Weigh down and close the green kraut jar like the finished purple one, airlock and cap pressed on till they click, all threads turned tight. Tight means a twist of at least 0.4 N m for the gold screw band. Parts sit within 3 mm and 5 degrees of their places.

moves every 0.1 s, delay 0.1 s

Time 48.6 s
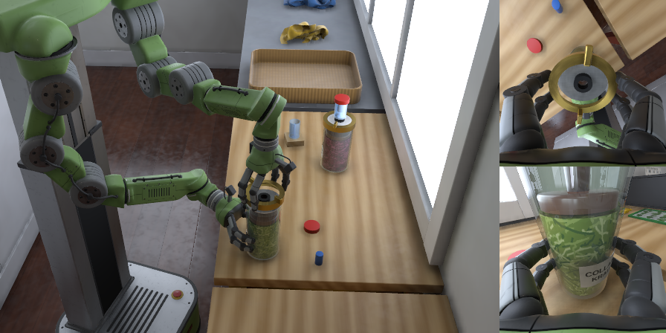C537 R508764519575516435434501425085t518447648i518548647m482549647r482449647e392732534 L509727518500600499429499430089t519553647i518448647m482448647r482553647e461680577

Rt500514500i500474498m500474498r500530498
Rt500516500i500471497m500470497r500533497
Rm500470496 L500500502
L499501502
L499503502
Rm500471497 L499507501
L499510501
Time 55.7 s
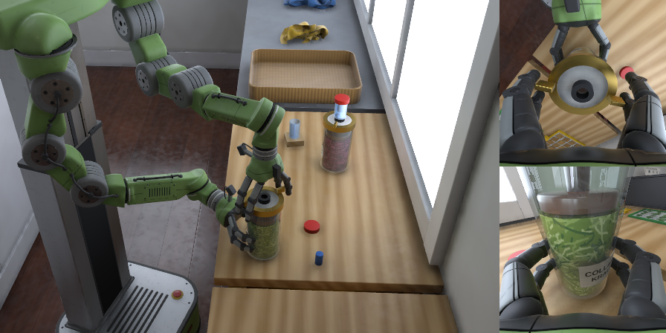C537 R508764519574516435434501425085t518447648i518548647m482549647r482448647e392732534 L509733518500600501559499580126t519572647i518428647m482428647r482572647e460682577

L499499501500451500500t500494500m500505500r500494500e501499500
L499498501500451500500t500489500m500511500r500489500e501500499
L499499501500453500500t500492500i500501500m500506500r500494500e501501499
L500498501500455500500t500493502i500517504m500512503r500488503e501499500
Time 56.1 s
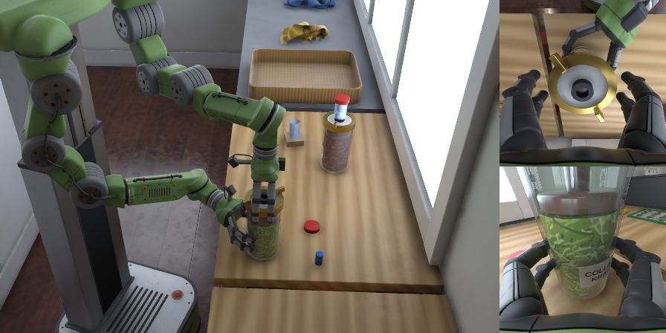C537 R508764519574516435434501425085t518447648i518548647m482549647r482448647e392732534 L509733518500600500490500599118t519562647i518428647m482437647r482563647e460682577

L499499501500463500500t500504500i500502500m500501500r500499500e501501499
L499499501500474500500t500501499i500504499m500502499r500498499
L499500501500485500500t500496498i500504497m500505498r500495498
Lt500490499i500508499m500508499r500492499
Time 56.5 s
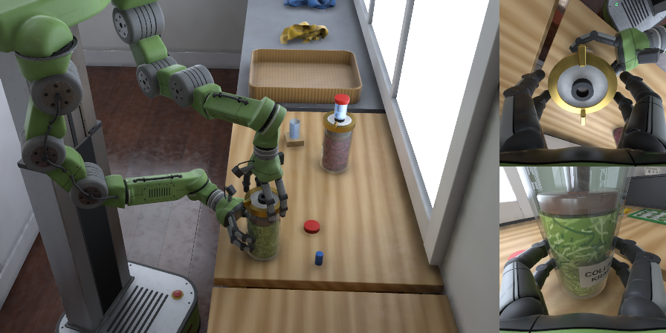C537 R508764519574516435434501425085t518447648i518548647m482549647r482448647e392733534 L509733518499600501450499586108t519562647i518437647m482441647r482558647e461682577

L499499501t500490500i500510500m500504500r500496500
Lt500498500i500505500m500503500
Lt500505500i500504500m500500499
Lt500496501i500511501m500513501r500486501
Lt500479500i500533498m500533497r500465497
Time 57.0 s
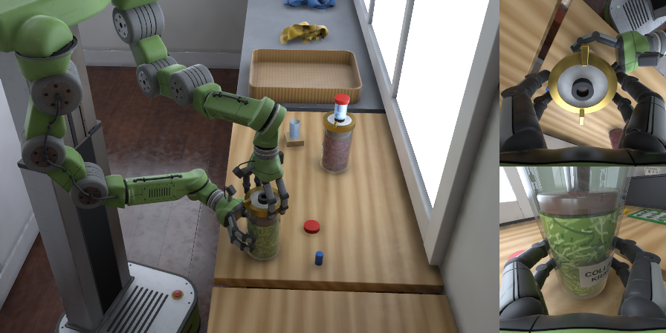C537 R508764519574516435434501425085t518447648i518548647m482549647r482448647e392733534 L509733518499600501449499586097t519558647i518445647m482446646r482555647e461682577

Lt500464497i500551490m500551490r500447489
Lt500466496i500551489m500551488r500447487
Lt499471498i500545492m500545492r500453491
L499499501500505500500t499477499i500538495m500538495r500460494
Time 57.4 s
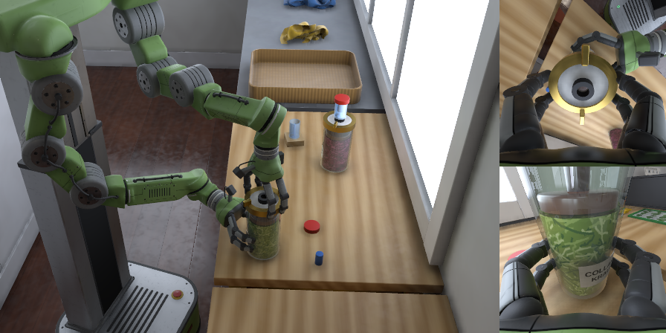C537 R508764519574516435434501425085t518447648i518548647m482549647r482448647e392733534 L510733518500600501449499586089t519553647i518448647m482449647r482552647e461682577

L499499501500514500500t499483500i500530498m500530497r500468497
Re501499500 L499499501500526500500t499489500i500521499m500522499r500477499e501509499
L498499501500538500500t499493500i500515500m500515500r500483500
L499500501500544500500t499496500i500511500m500511500r500487500
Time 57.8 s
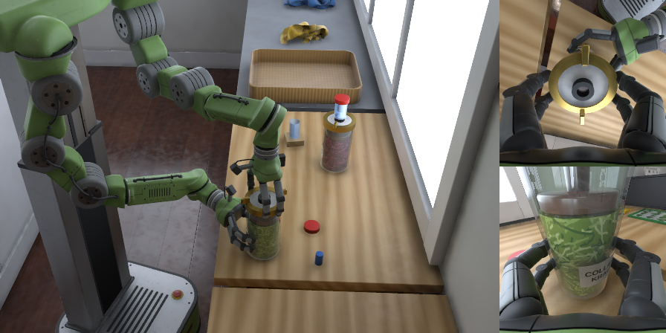C537 R508764519574516435434501425085t518447648i518548647m482549647r482448647e392732534 L509733518500600501493499600091t519554647i518447647m482448647r482553647e461685576

L499500502500546500500t499498501i500509501m500509501r500489501
L499500502500547500500i500508501r500489501
L499500502500548501500t499496501i500512501m500512501r500487501
L499500502500548501500t499491500i500519500m500519500r500481500
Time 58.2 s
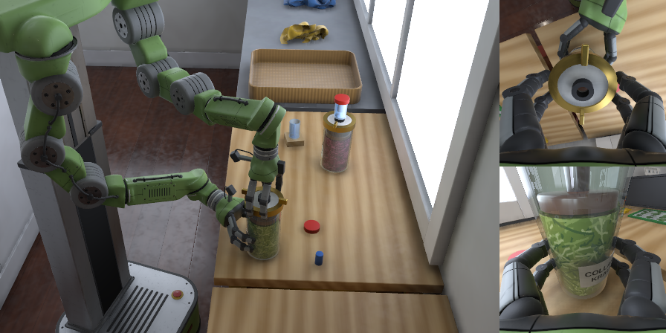C537 R508764519574516435434501425085t518447648i518548647m482549647r482448647e392732534 L509733518500600501553500585093t519555647i518446647m482447647r482553647e461688576

L499500502500547500500t500484500i500529498m500529498r500471498
L499500502500547500500t500482500i500532498m500532497r500468497
L499500502500547501500t500483500i500531498m500531497r500469497
L500500503500543500500t499485500i500528499m500528498r500471498
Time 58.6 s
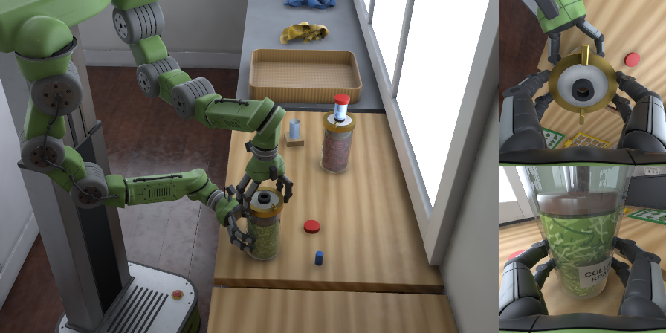C537 R508763519574516435434501425085t518447648i518548647m482549647r482448647e392732534 L509733518500600501598500521091t519554647i518447647m482448647r482552647e462691575

L500500503500535500500t499486500i500525499m500525498r500473498
Rt500513500i500475498m500474498r500530498 L500500502500528501500t499488500i500523499m500523499r500475499e501498500
L500500502500523501500t499489500i500521499m500521499r500477499
Ri500476498m500475498 L500500503500520500500t499490501i500520500m500520500r500479500
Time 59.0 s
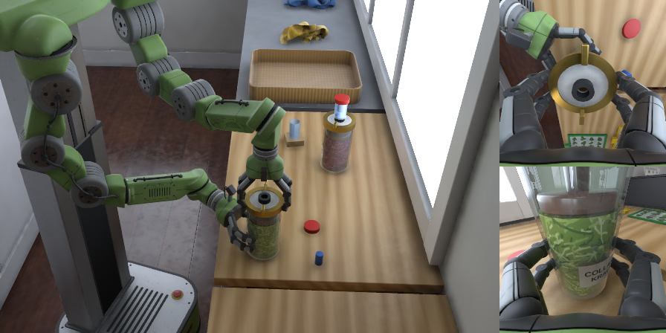C537 R508763519574516435434501425085t518447647i518548647m482549647r482448647e392731534 L509733518500600500598500480091t519554647i518447647m482448647r482553647e462692575

Rt500514500m500474498r500531498 L500500502500520500500t499491501i500519500m500519500r500480500e501499501
Ri500475497r500532497e499502500 L500500502500520501500i500518500m500518500r500481500
L500500502500519501500i500519500m500519500r500480500
L500500502500519500500t500489500i500521499m500521499r500478499e501500499
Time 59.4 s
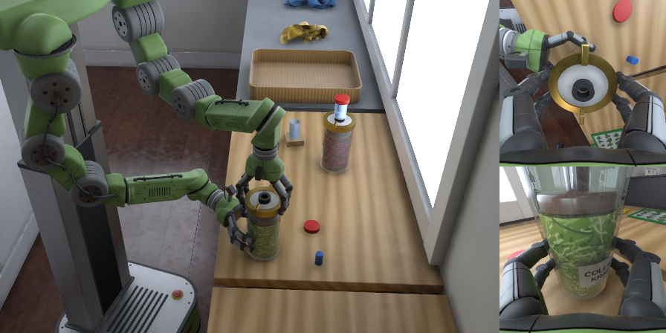C537 R508763519574516435434501425085t518447647i518548647m482549647r482448647e392732534 L509733518500600500589500455091t518554647i518447647m482448647r482553647e462693575

L501500502500520500500i500522499m500522499r500477499
L500500502500520501500
Rr500531498 L500500502501520500500m500521499
Re499501499 L500500502501521500500i500520500r500478499e501497500
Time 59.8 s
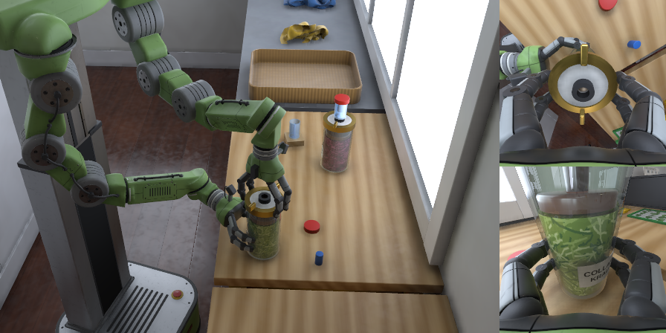C537 R508763519574516434433501425085t518446647i518547647m482548647r482448647e393731534 L509733518500600500572500431091t519554647i518447647m482448647r482553647e462693575

Rt500514500i500477498m500476498r500530498 L500500501500521500500t499490500m500520499r500479499
L501500501500520500500t499491501i501519500m501519500
Rt500514500i500479499m500478499r500530498 L500500501500519500500m501518500r501480500
L501500502500515500500t499492500i501518500r501482500
